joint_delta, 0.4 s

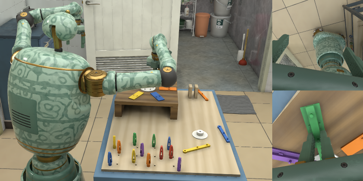R joints 110 57 -78 100 -134 132 -3, 533 -318 124, 0 -1 -100, -4 -100 1, 13. L joints 144 42 -112 89 164 -124 86, 529 259 216, -10 0 -99, 0 -100 0, 110. Torso joints 184. Base. Camera -907 -1097 864, 76 48 -44, 54 -84 1

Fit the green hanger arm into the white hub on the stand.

R495501501502499495503487 B500500500
